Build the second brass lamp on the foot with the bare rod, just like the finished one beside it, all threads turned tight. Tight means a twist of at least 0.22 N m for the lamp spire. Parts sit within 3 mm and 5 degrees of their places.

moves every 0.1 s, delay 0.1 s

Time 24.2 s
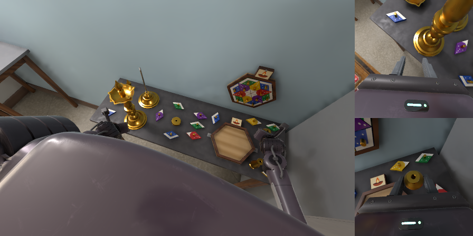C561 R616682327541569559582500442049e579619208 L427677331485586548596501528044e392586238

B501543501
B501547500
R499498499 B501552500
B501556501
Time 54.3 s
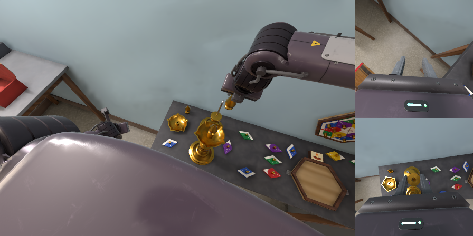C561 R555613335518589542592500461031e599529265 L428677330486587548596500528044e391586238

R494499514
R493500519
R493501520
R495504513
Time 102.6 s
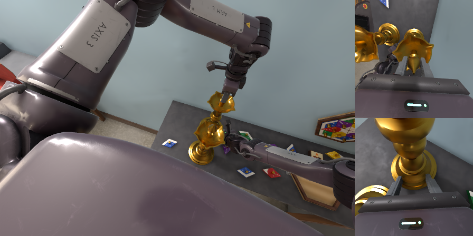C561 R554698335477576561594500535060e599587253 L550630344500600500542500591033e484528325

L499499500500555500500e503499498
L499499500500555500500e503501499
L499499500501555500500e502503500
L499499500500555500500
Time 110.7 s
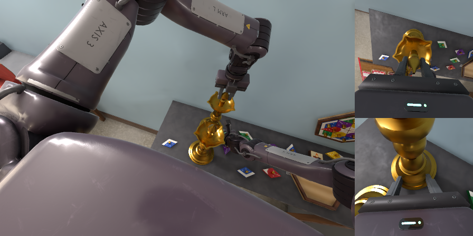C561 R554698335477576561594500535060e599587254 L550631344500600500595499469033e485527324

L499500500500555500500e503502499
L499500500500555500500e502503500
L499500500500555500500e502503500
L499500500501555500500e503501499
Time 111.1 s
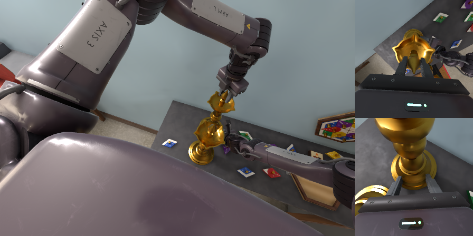C561 R554698335477576561594500535060e599587253 L550631344500600499542499409033e485527324

L499500500501555500500e503501499
L499500500500555500500e502501499
L499500500500555500500e502501499
L499500500500555500500e500504501
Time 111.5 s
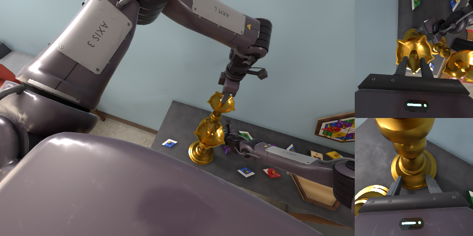C561 R553698335477576561594500535060e599587253 L550631344500600500461499408033e485527324

L499500500500555500500
L499500500500551500500
L499500500500532500500e503497497
hold
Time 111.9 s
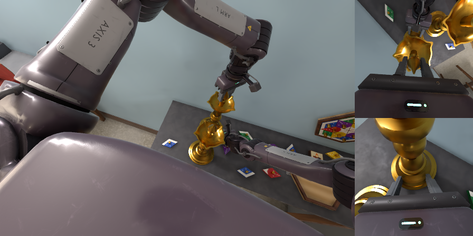C561 R554698335477576561594500535060e599587254 L550631344500600500408499461033e486525323

hold
L499500500500500500500
hold
L499500500500500500512
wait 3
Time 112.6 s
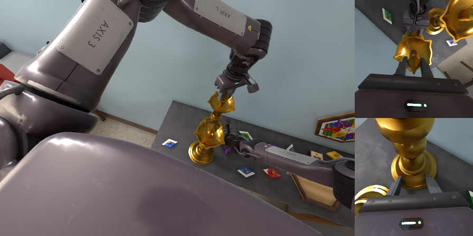C561 R554698335477576561594500535060e599587253 L550631344500600500407499464033e486525323

hold
hold
L499499499500496500500
L499499499500477500500
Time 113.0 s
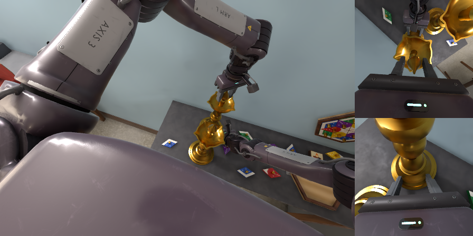C561 R553698335477576561594500535060e599587253 L550631344499600500407499464045e486525323

L499500500500457500500
L499500500500447499500
L499500499501446500500
L498499499500445500500
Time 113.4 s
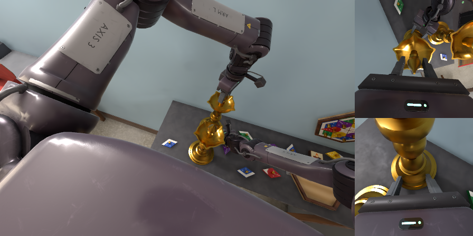C561 R553698335477576561594500535060e599587253 L550631344500600500439500421045e484530325

L499499499500445500500
L499500500500445500500
L499500499500446500500
L499500500500446500500e500507501
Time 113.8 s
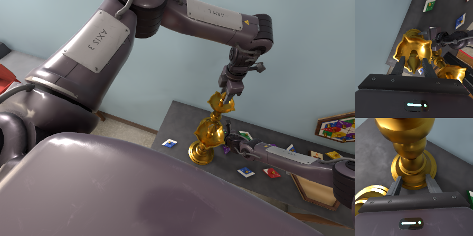C561 R554698335477576561594500535060e599587253 L550631344500600500517500401045e482536328

L499500500500445500500e503501499
L499500499500445500500e503501499
L499500499500446500500e502501499
L499500500500445500500e503502499
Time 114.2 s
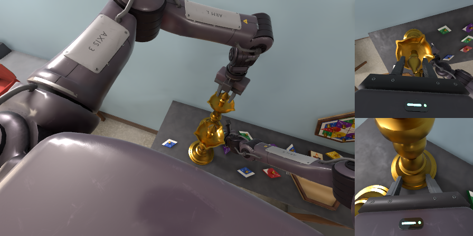C561 R554699335477576561594500535060e599587253 L550631344500600500584500446045e482538328

L499499500500445500500e503501499
L499499499500445500500e502499499
L499500499500446500500e503502499
L499500500500445500500e503501499
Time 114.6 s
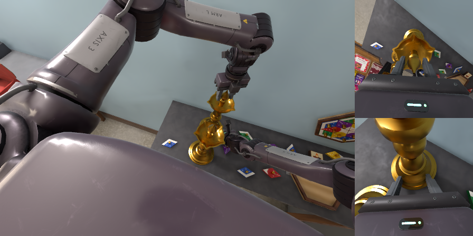C561 R554698335477576561594500535060e599587253 L550631344500600500597500526045e481537328

L499500500500445500500e503502499
L499499499500445500500e503502499
L499500499500445500500e503502499
L499499500500446500500e503501499
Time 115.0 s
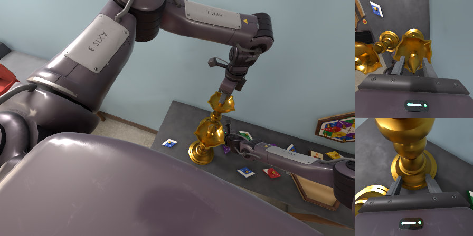C561 R554698335477576561594500535060e599587253 L550631344500600500546500589045e482538328

L499500500500445500500e502500499
L499500499500445500500e502500499
L499500499500446500500e503502499
L499499500500445500500e503502499
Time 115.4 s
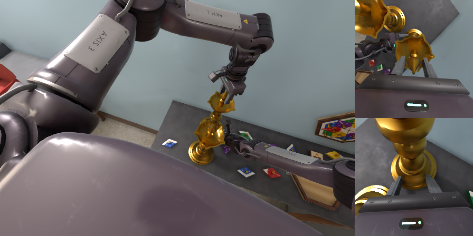C561 R554698335477576561594500535060e599587253 L550631344500600500466500594045e482537328

L499500500500449500500
L499500500500468500500e501504500
hold
hold
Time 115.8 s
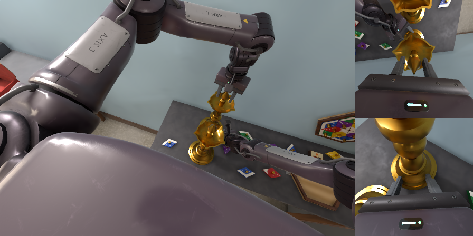C561 R553698335477576561594500535060e599587253 L550631344500600500414500551045e482539328

L499499499500500500500
hold
L499499500500500500460
L499500500500500500460
L499500499500500500460
L499500499
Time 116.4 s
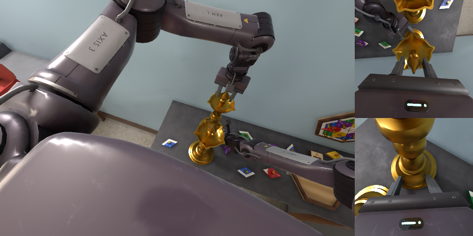C561 R553698335477576561594500535060e599587253 L550631344500600500413500550045e482538328

hold
L499500500500500500465
L499500500500504500500
L499500500500522500500
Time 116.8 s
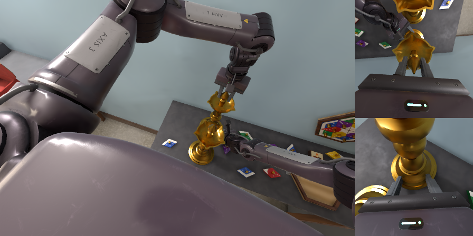C561 R554698335477576561594500535060e599587253 L550631344500600500414500550033e482538328

L499500500500542500500
L499500500500552500500e504488496
L499500500500554500500
L499500500500553500500
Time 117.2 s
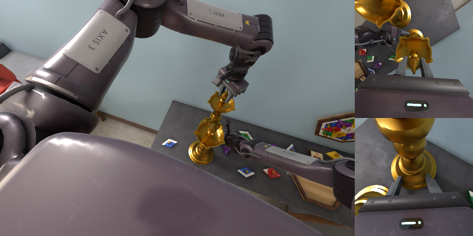C561 R554698335477576561594500535060e599587254 L550631344500600500460500592033e483535328

L499500500500553500500e505486494
L499500500500553500500
L499500500500553500500
L499500500500553500500e504496497
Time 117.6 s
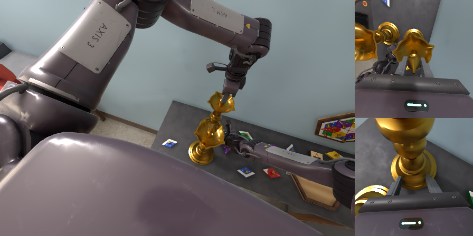C561 R554699335477576561594500535060e599587254 L550631344500600500538500593033e484529325

L499500500500553500500e503501499
L499500499500553500500e502503500
L499500499500553500500e502503500
L499500499500554500500e503502499
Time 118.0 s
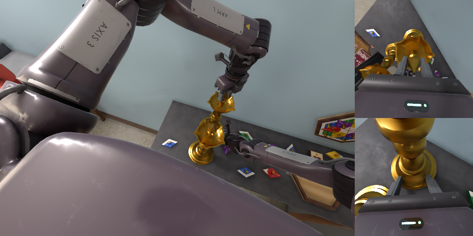C561 R554699335477576561594500535060e599587253 L550631344500600500593500537033e485528324

L499500499500554500500e503502499
L499500499500553500500e503502499
L499500499500553500500e503502499
L499500500500553500500e503501499
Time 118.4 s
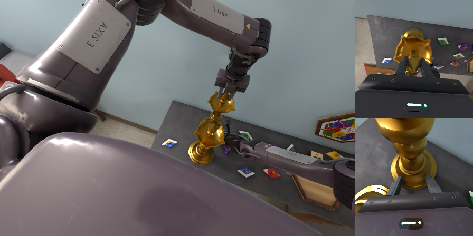C561 R553698335477576561594500535060e599587253 L550631344500600500591500459033e485527324

L499500500500553500500e503501499
L499500500500554500500e503502499
L499500500500554500500e502504500
L499500500500553500500e502501499
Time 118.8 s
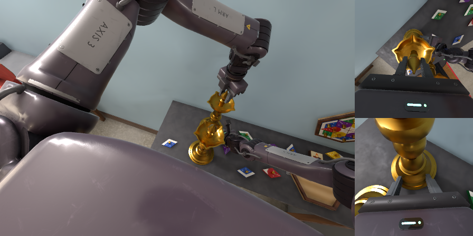C561 R553698335477576561594500535060e599587253 L550631344500600500533500405033e485527324

L498500500500553500500e503501499
L499500500500553500500e502501499
L499500500500552500500e503502499
L499500500500547500500e502501499
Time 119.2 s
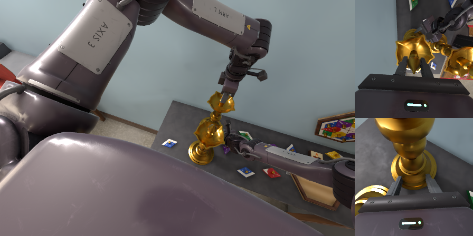C561 R553698335477576561594500535060e599587254 L550631344500600500455500411033e485527324

L499500500500540500500e502501499
L499500500500532500500e501502500
L499500500500526500500
L499500500500521500500
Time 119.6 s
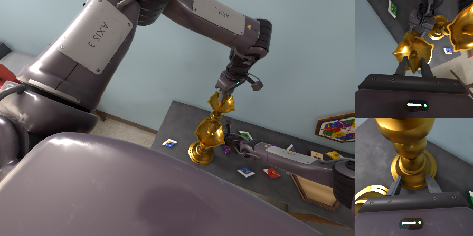C561 R553698335477576561594500535060e599587253 L550631344500600500415500447033e485527324

L499500500500516500500
L499500500500509500500
hold
hold
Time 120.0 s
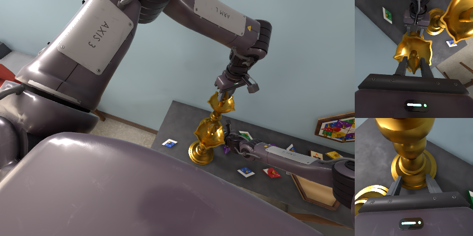C561 R554698335477576561594500535060e599587254 L550631344500600500407500463033e486526323

L499500500500502500520
hold
hold
hold
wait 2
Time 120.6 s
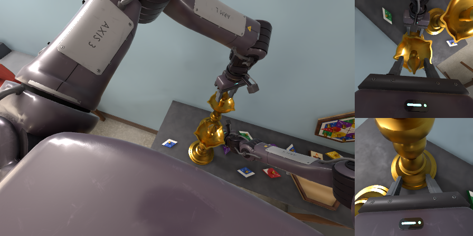C561 R553698335477576561594500535060e599587253 L550631344500600500407500464053e486526323

hold
hold
R501498495 L498492500
R503492490 L499482500
R507484480498500499500 L499468499
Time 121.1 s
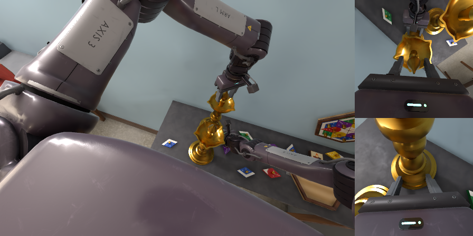C561 R554698334478577560594500535060e600587253 L550630344499600500407499464053e486525323

R511481468496500499500 L497458497
R513481460494500498500e527484476 L489454499
R514482458492500497500e526483473 L479457502
R513477463492500497500 L466468507
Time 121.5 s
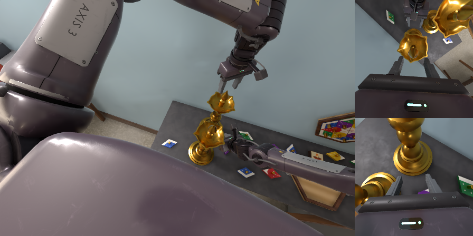C561 R558691321479580556594500535060e610580245 L548614344500600500407500464053e480515320

R510472472492500497500 L456481511
R506477482494500498500 L452496512
R502484490497500499500 L455507510
R501492495 L467510507500500500500
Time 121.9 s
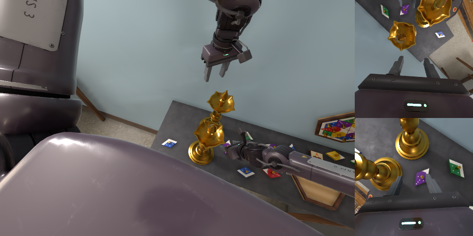C561 R563681309482586547594500535060e618571237 L532605348500600500407500464053e465508322

L480507504
L490504500
hold
hold
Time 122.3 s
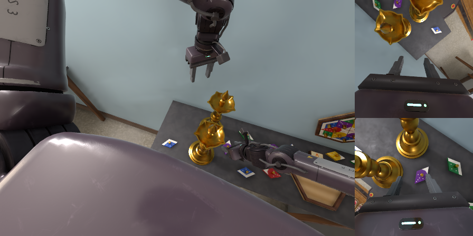C561 R564679307483587546594500535060e619569235 L522608350500600500406500465053e457509323

hold
hold
hold
hold
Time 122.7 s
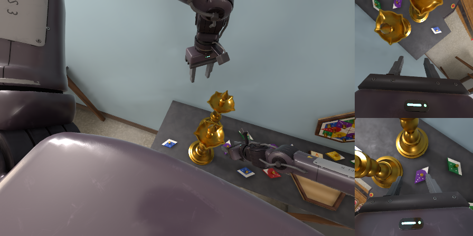C561 R564679308483587546594500535060e619569236 L522608350500600500407500464053e457509323

hold
hold
hold
hold
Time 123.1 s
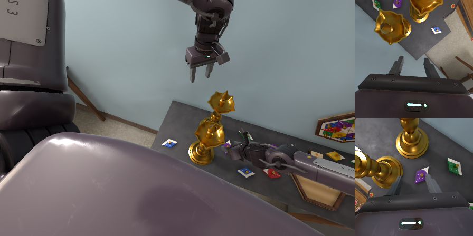C561 R564679308483587546594500535060e619569236 L522608350500600500407500464053e457509323

hold
hold
hold
hold
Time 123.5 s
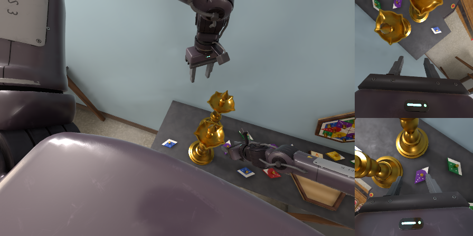C561 R564679308483587546594500535060e619569236 L522608350500600500407500464053e457509323

done
